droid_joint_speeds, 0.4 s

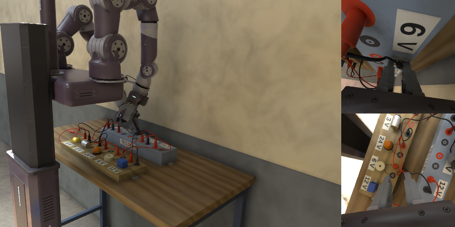R joints -4 0 68 110 59 24 5, 220 -99 1026, -20 33 -92, 86 51 0, 27. L joints -2 39 94 29 73 48 -154, 370 22 898, -1 -71 -71, 100 0 -1, 19. Torso joints 891. Base. Camera -512 -1049 1348, 70 67 -25, 70 -71 5

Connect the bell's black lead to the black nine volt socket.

[0.00, 0.00, 0.00, 0.00, 0.00, 0.00, 0.00, 0.71, -0.05, 0.02, 0.00, -0.02, 0.04, -0.01, 0.01, 1.00, 0.000, 0.000, 0.000, 0.000]
